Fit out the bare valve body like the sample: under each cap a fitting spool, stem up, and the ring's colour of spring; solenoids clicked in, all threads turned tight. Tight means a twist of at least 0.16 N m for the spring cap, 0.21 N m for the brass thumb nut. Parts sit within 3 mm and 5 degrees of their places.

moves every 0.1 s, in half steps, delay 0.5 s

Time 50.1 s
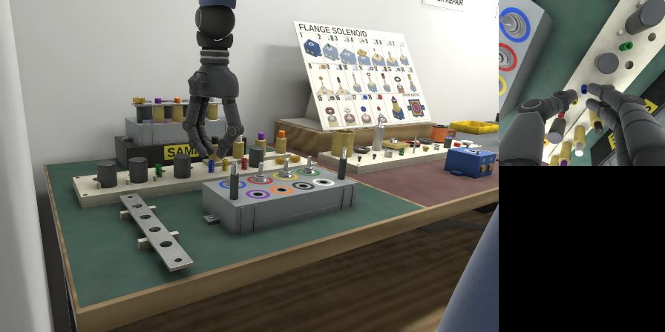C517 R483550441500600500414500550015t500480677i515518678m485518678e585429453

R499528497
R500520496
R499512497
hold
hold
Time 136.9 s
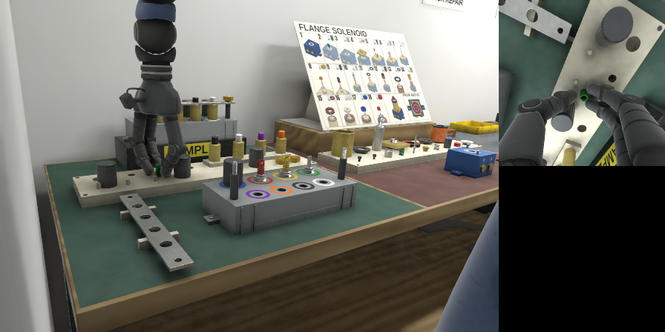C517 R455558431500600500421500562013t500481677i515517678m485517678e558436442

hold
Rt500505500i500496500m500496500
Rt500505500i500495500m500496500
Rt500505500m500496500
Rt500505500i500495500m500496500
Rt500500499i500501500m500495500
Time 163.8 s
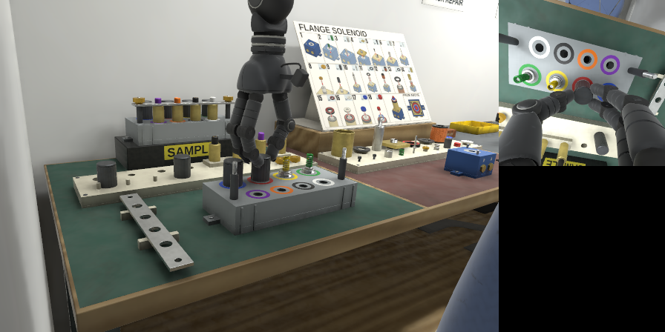C517 R507544411500600500418500443025t500476676i515524678m485523678e599413449

R498496495500578500500
R498496495500542500500
hold
hold
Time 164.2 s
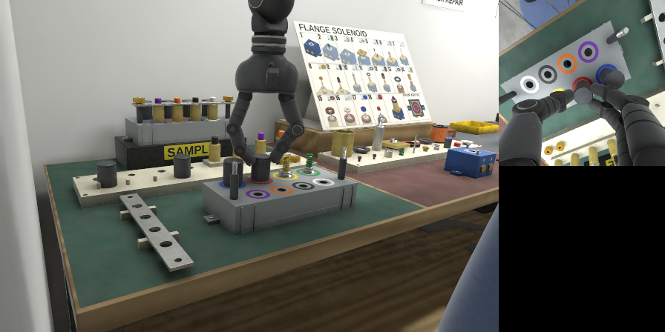C517 R508544410500600500401500511025t500476676i515524678m485523678e599417451

R499492497t500511496i500491497m500491497
R499488497500494500500t500505499i500496499m500496499
R499484497500474500500t500499500i500501500m500501500e507486495
R499484497500452500500t500498500i500502500m500502500e508482493
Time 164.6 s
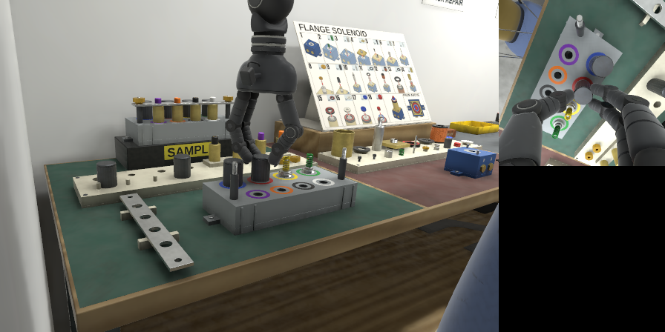C517 R508544410500600500416500554025t500476676i515524678m485523678e599421453

R500490496500428500500t500497500i500504500m500504500e505484494
R501496498500412500500m500505500e503486495
R500498500500406500500t500497500
R500500500500406500500e502486492
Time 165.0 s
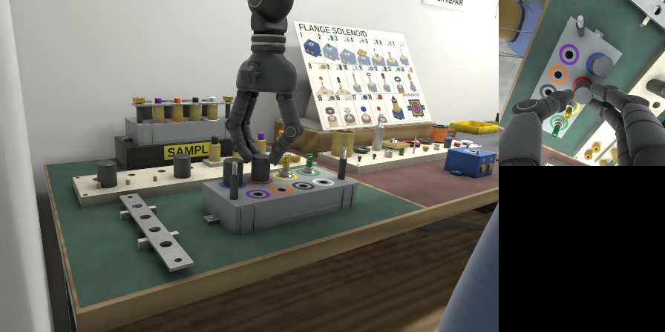C517 R508543410500600499414501550025t500475676i515524678m485523678e599421453

R498498499500406500500
R498496499500404500500e500484491
R498498499500404500500
R497498496500406500500e498484490
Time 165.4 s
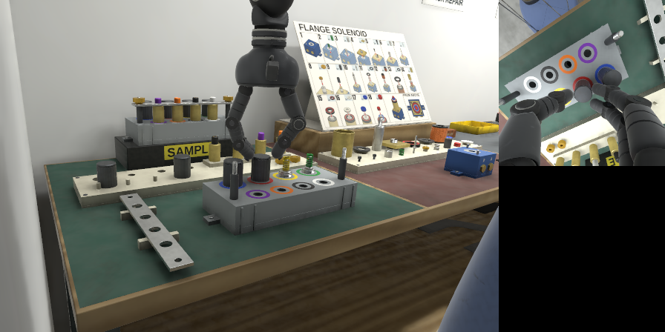C517 R508541410500600499400500495032t500473676i515527678m485527678e600416451

R497498496500406500500
R497498496500406500500e497482489
R496498498500406500500
R496496498500404500500e497482489
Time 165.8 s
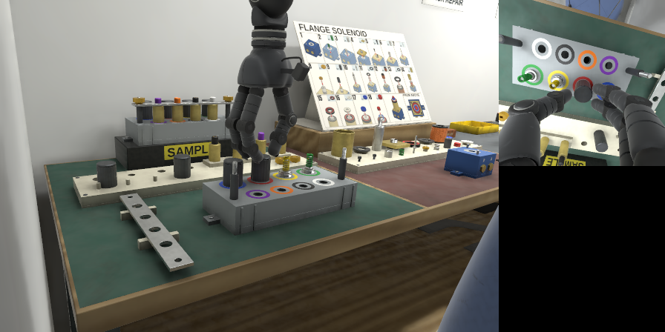C517 R508541410500600499429500429034t500471676i515528678m485528678e600412449

R499498497500406500500
R497498496499406502500e498480486
R497498496499406502500
R497496496502406501500
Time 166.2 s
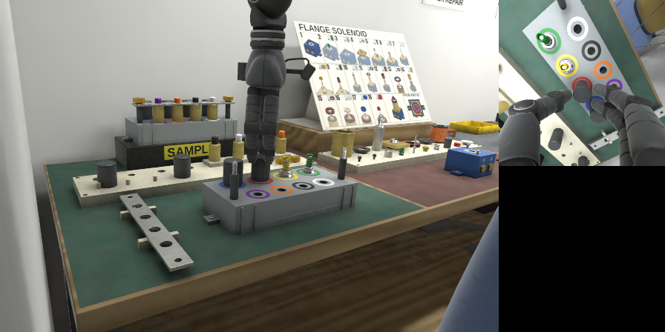C517 R507541410500600499495499400034t500471676i515528678m485528678e599408446

R498498495502404501500e494482486
R498498495500404500500
R500496496500406500500e495482484
R499498497500406500500
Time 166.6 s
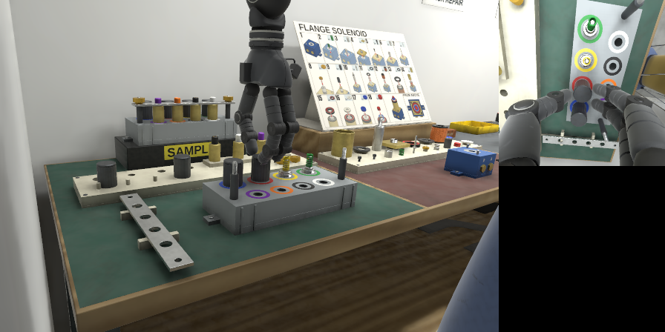C517 R506541411500600499563499422034t500471676i515528678m485528678e597403443

R500498496500406500500e495480484
R500498496500406500500
R500498496500406500500e497482485
R499498497499404502500
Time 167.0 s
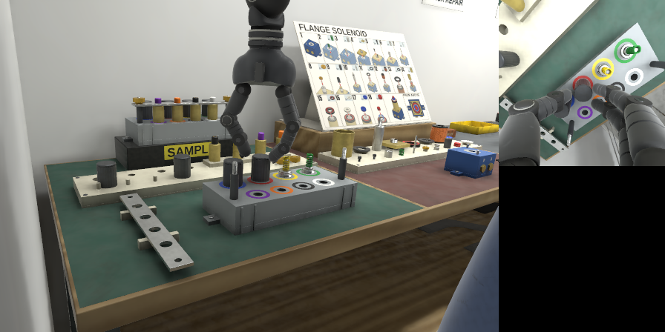C517 R506541410500600499599500485034t500471676i515528678m485528678e596398439

R501498498500404500500e496480482
R502498496500406500500
R502498496500406500500e494480481
R502500496500406500500
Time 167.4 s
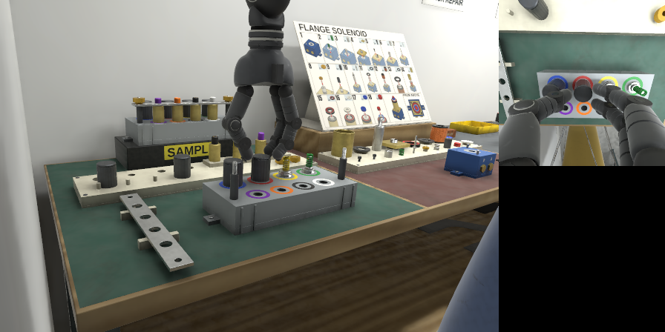C517 R506541410500600500584500554034t500471676i515528678m485528678e594394435

R504502497500408500500
R504506497500418500500e490490488
R501508498500436500500
R499504497500468500500
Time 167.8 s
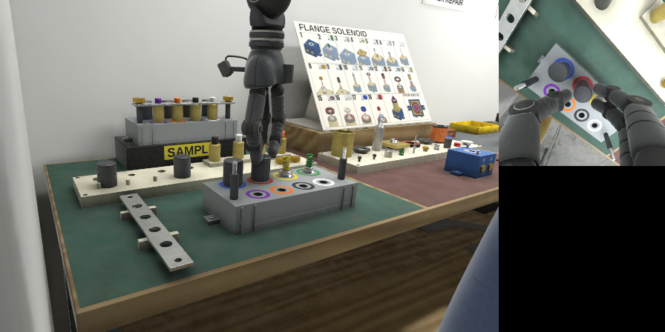C517 R506541410500600500526500597034t500471676i515528678m485528678e593389430

hold
hold
R499498497500502500500t500501500i500498500m500498500
R499498497500504500500t500504500i500495500m500495500
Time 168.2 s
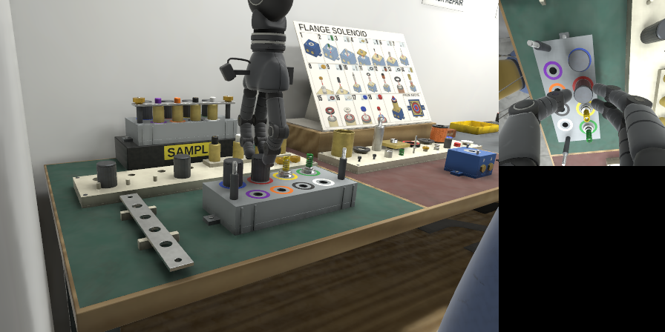C517 R507543410500600500462500592034t500471676i515528678m485528678e591385426

R499498497500506500500i500495500m500495500
R499498497500510500500t500504500i500495500m500495500
R499498497500518500500t500499500i500499499m500499499
R499498497500532500500t500505498i500495498m500496498e501508507
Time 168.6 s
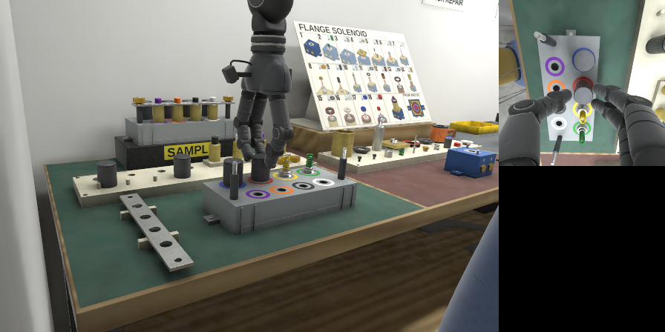C517 R507543410500600500454500589034t500471676i515528678m485528678e590385425

R497498496500558500500t500510496i500491497m500491497
R497498496501584498500t500515495i500489497m500488497
R499496497501596498500t500513496m500488497e506522523
R497496496500596500500i500490497
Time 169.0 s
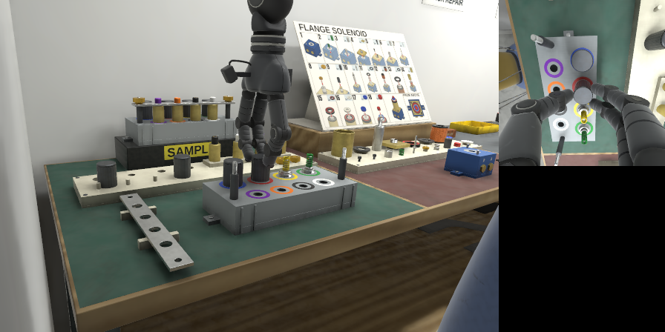C517 R507543410500600499460501592028t500474677i515525679m485524679e590385426

R497498496502596501500e507524522
R497498496502596501500m500489496
R497498496500596500500
R498498499498598499500e505524521
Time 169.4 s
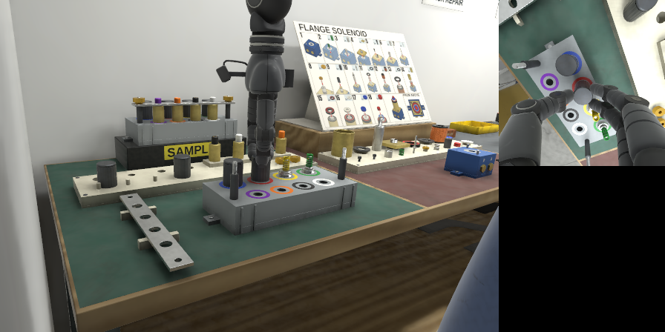C517 R507543410500600499510501600025t500475676i515523678m485523678e591388429

R498498499501598498500
R499496497501596498500
R499496497500596500500e510528523
R499498497500598500500
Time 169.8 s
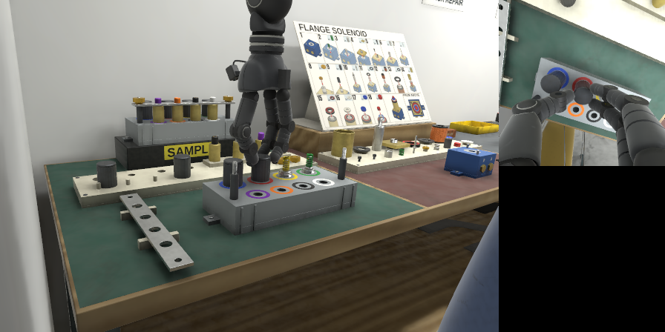C517 R506543410500600500574501567025t500476676i515523678m485523678e593393433

R499498497500598500500e506524519
R499496497500596500500
R499496497501594498500
R501498498501592498500e504524518
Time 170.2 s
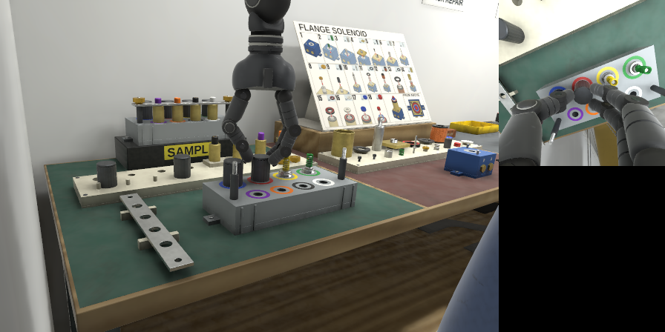C517 R506543410500600499600500498025t500476676i515523678m485523678e594398438

R501498498500594500500
R502496496500594500500e508522515
R502498496500594500500
R502498496501592498500
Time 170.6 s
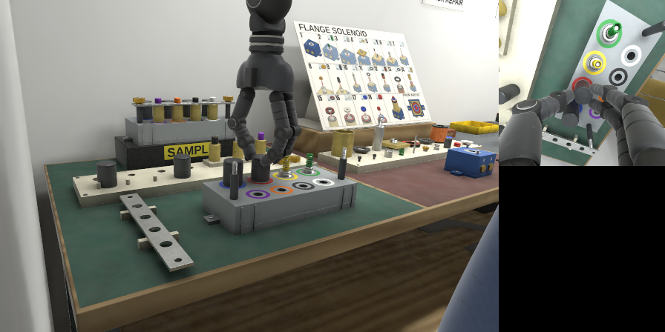C517 R506543410500600499572499431025t500475676i515523678m485523678e596402442

R502496496501592498500e504520513
R502498496500592500500
R502498496500592500500e506522514
R502496496500592500500
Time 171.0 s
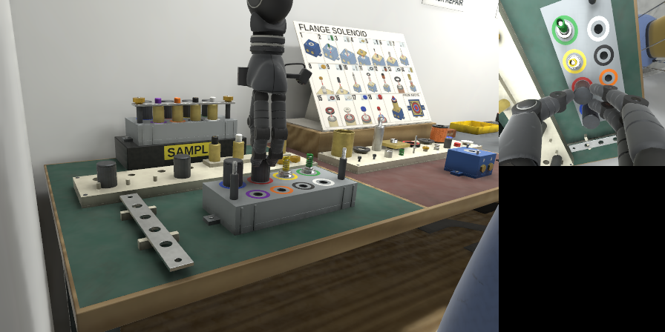C517 R507544411500600499509499400025t500475676i515523678m485523678e598407445

R500498496501592498500e503520513
R500498496500594500500
R500496496500592500500e505520512
R500496496500594500500
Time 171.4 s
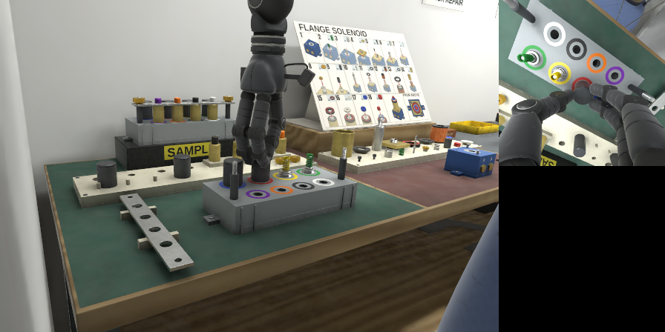C517 R507544410500600499441499419025t500475676i515522678m485523678e599412448

R500498496500592500500e502520510
R499498497500592500500
R497496496500576500500
R499496497500538500500
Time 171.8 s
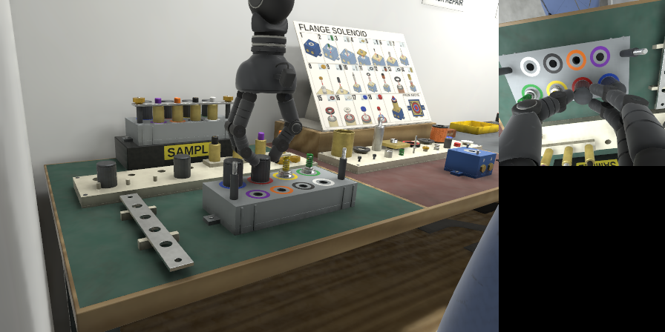C517 R508544410500600500403500477025t500476676i515523678m485523678e599416451

hold
Rt500511496i500491497m500491497
R499496497500500500500t500512496
Rt500507498i500495499m500495499
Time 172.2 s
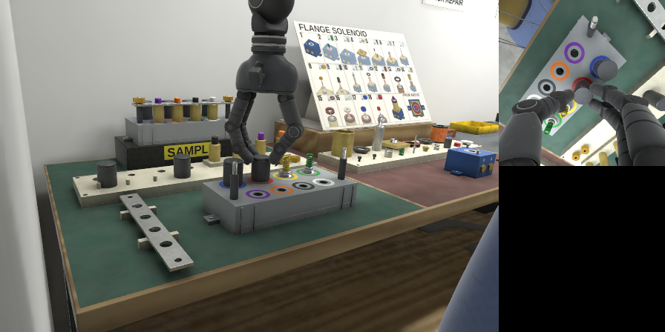C517 R507544410500600500411500545025t500476676i515523678m485523678e600420453

R499490497t500501500i500499500m500499500
R499486497500490500500t500499500i500501500m500501500e503488495
R499486497500468500500t500497500i500503500m500502500e504482493
R501488498500444500500m500503500
R501494498500422500500i500504500m500503500
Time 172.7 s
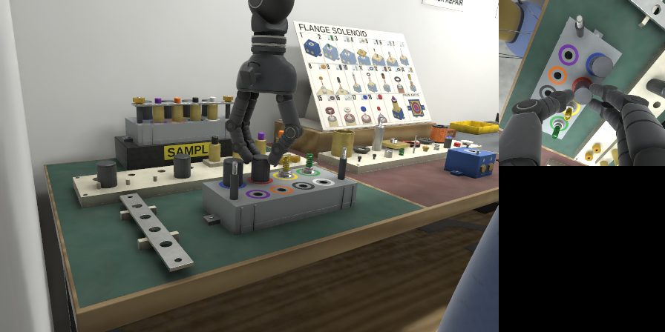C517 R507544410500600499415500553025t500476676i515523678m485523678e600422453

R501498498500410500500t500498500m500503500e500486491
R498498499500408500500
R498498499500406500500i500501500e498484490
R498498499500406500500
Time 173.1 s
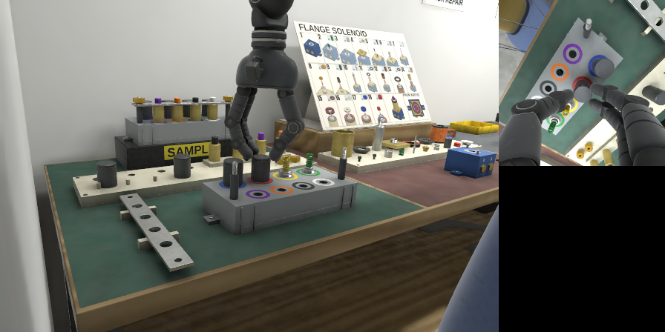C517 R507542410500600499408500538028t500474676i515524678m485524678e600419452

R499496497502408501500
R499498497500408500500e498484490
R498498499500406500500
R498498499500406500500e498482490
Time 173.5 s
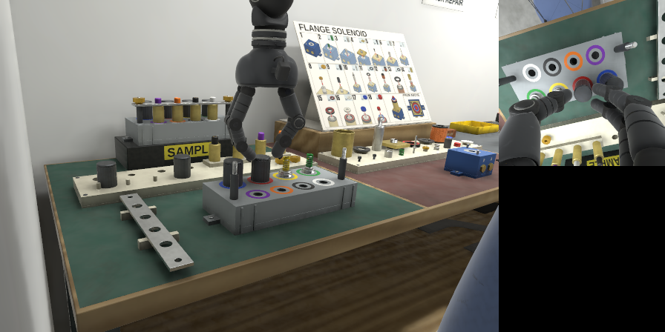C517 R507541410500600499404500471034t500471676i515527678m485527678e600415450

R497498496500408500500
R497498496502408501500e497482489
R497498496502406501500
R497496496500406500500e497482487
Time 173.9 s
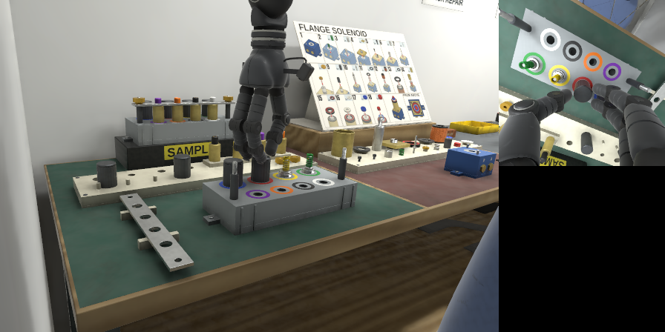C517 R507541411500600499447499415034t500471676i515528678m485528678e599411448

R497498496500408500500
R497498496500408500500e497480487
R497498496500408500500
R497498496500406500500e496482487
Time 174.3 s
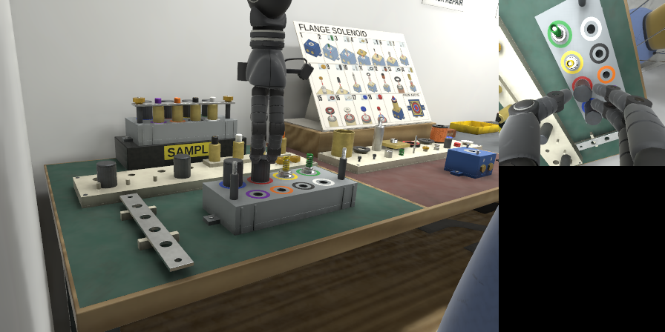C517 R507541411500600500516500401034t500471676i515528678m485528678e598407445

R499498497500406500500
R498496495499406502500e497482487
R500498496500408500500
R500500496500408500500e494484486
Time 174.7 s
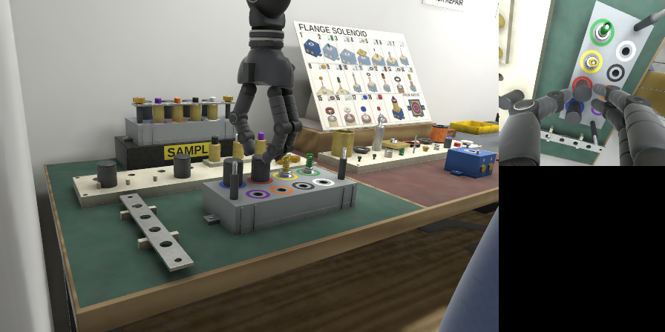C517 R506541410500600499577499437034t500471676i515528678m485528678e597402442

R500502496500406500500
R500506496500412500500e493488487
R499512497500424500500
R501512498500446500500
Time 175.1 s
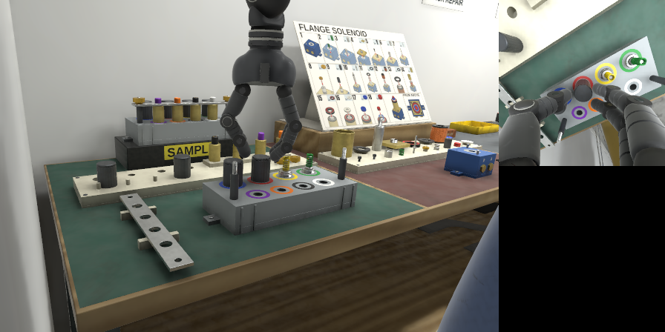C517 R506541410500600499600500504034t500471676i515528678m485528678e596397438

R501504498499474502500
hold
R500498496
hold
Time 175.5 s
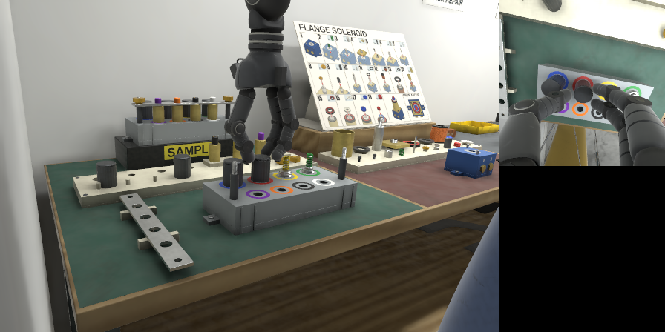C517 R506543410500600499575500566034t500471676i515528678m485528678e593393434

hold
R499498497501502498500t500503500i500496500m500497500
R499496497501504498500t500504500i500495500m500495500
R499496497500506500500t500504500i500495500
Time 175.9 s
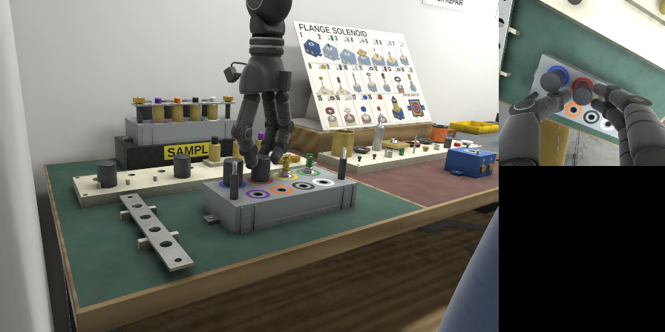C517 R506544410500600499562501579034t500471676i515528678m485528678e593393434

R499498497500510500500t500504500i500499500m500495500e501502503
R499498497500518500500t500503499i500496499m500497499e501502503
R499498497500532500500t500511496i500491497m500492497
R498498499502558501500t500518493i500485495m500487495
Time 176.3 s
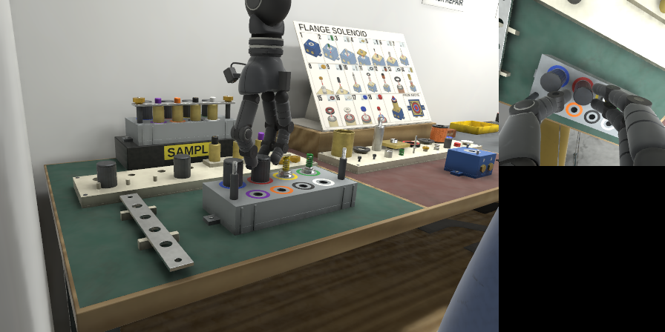C517 R506544410500600499562500578032t500472676i515526678m485527678e592393434

R498498499502582501500t500520492i500484494m500485495e505522521
R498498499500592500500i500483494m500485495
R498496499500592500500e508524520
R500496500501594498500
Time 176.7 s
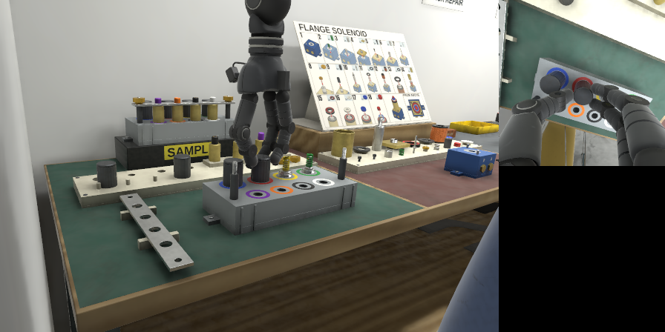C517 R506544410500600499571501570028t500474677i515525679m485524678e593393434

R500496500501594498500e506524519
R501496498500594500500
R501496498500594500500e509522518
R501496498500594500500
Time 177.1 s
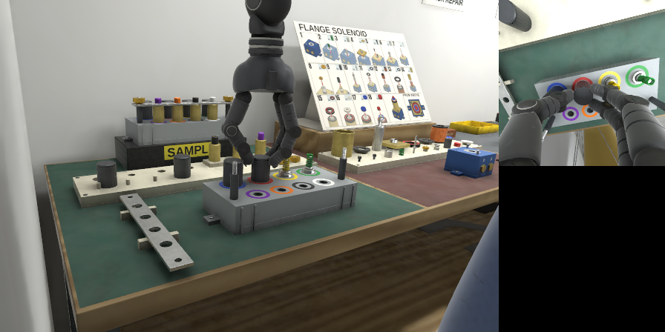C517 R506544410500600499599500516025t500476676i515523678m485523678e594398438

R501496498501590498500
R501496498501568498500e503514511
R502496496500546500500
R502496496500538500500
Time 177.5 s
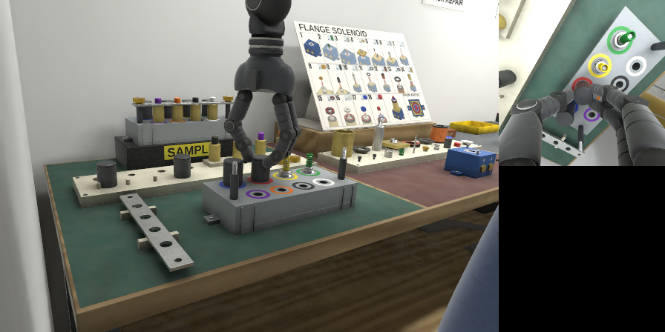C517 R506544410500600499584500446025t500476676i515523678m485523678e596403442

R502496496500534500500
R499498497500488500500
hold
hold
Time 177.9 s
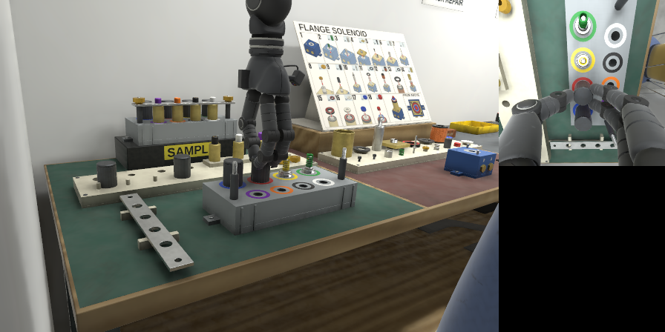C517 R507544411500600499540499409025t500476676i515523678m485523678e597406444

hold
hold
R501498498500506500500
R501498498500514500500e500502500
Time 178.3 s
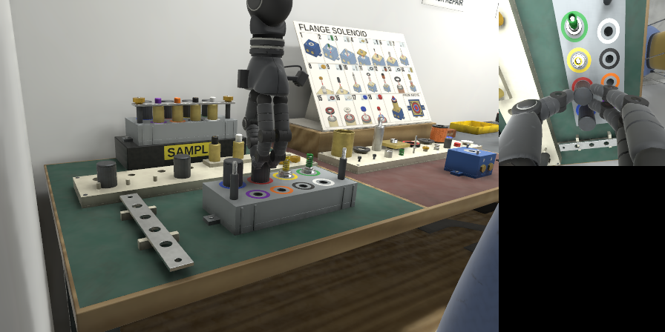C517 R507545411500600499535499406024t500476676i515523678m485522678e597408446

R501498498500518500500
R499498497500516500500
R499498497500510500500
hold
hold
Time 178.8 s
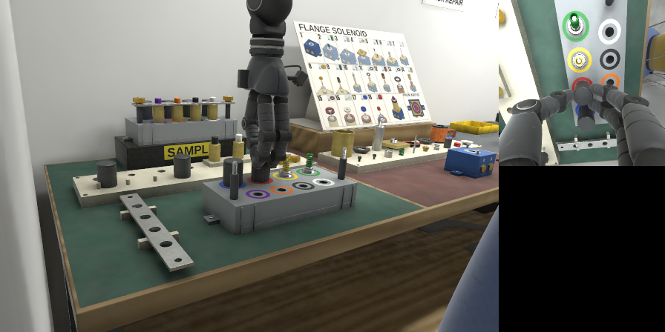C517 R507545411499600499533499406024t500476676i515523678m485522678e598408446

Rt500515495i500488496m500489497
Rt500505499i500496499m500496499
Rt500499500i500501500m500501500
Rt500498500i500502500m500502500
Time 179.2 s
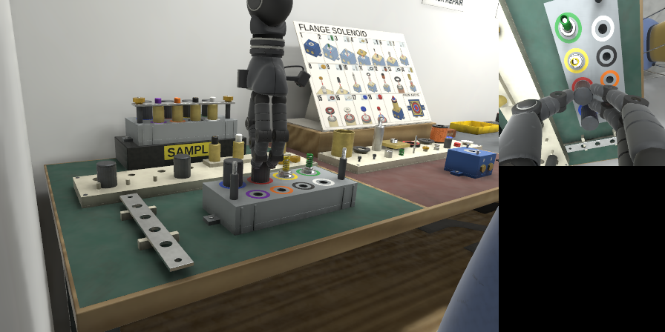C517 R507545411499600499523499403025t500476676i515523678m485523678e598408446

Rt500497500i500503500m500503500
Rt500496500i500504500m500504500
Rt500495500i500506500m500505500
hold
Rt500498500i500503500
hold
R502494496
R502478496
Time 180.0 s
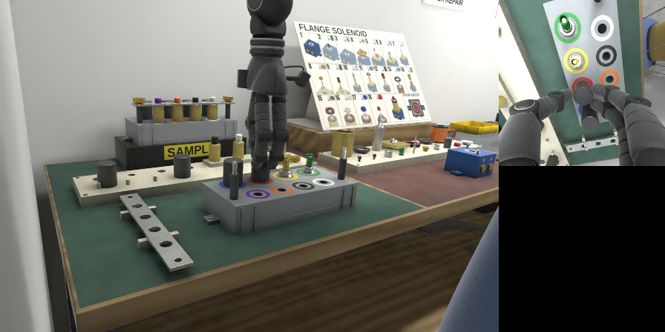C517 R507545411499600499522499402034t500471676i515527678m485527678e598408446

R496462498
R482460504501488498500
R465466516501474498500
R440478530501452498500e464484479
